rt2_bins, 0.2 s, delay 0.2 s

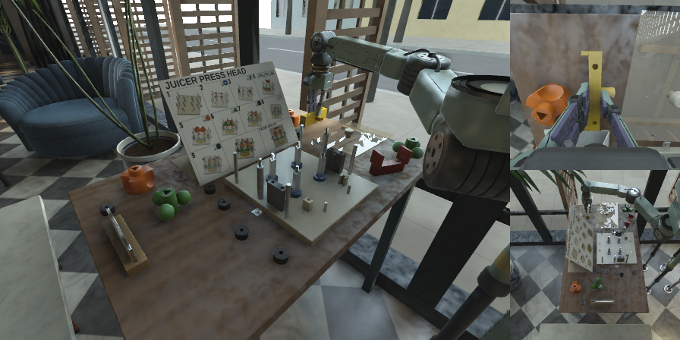R 774 -361 74, 0 0 -100, -100 -1 0, 17. Base. Camera 200 458 422, 64 -55 -54, -66 -75 -1

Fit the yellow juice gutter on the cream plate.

0 113 149 146 128 128 128 237 128 128 128
